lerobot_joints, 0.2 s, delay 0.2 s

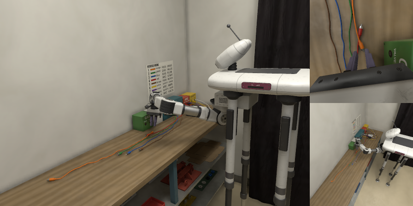R joints -53 107 91 99 84 101 -142, 743 88 68, -4 30 -95, 99 13 0, 22. Torso joints 558. Base. Camera -293 1315 668, 61 -75 -26, -78 -62 -7
{"j1.pos": -53.0, "j2.pos": 106.8, "j3.pos": 90.7, "j4.pos": 99.0, "j5.pos": 84.2, "j6.pos": 100.8, "j7.pos": -142.2, "grip.pos": 20, "t1.pos": 557.5, "forward.pos": 0.0, "left.pos": 0.0, "turn_left.pos": 0.0}

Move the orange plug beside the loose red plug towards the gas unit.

{"j1.pos": -60.4, "j2.pos": 100.8, "j3.pos": 85.5, "j4.pos": 99.1, "j5.pos": 79.9, "j6.pos": 94.1, "j7.pos": -139.7, "grip.pos": 19, "t1.pos": 557.5, "forward.pos": 0.0, "left.pos": 0.0, "turn_left.pos": 0.0}
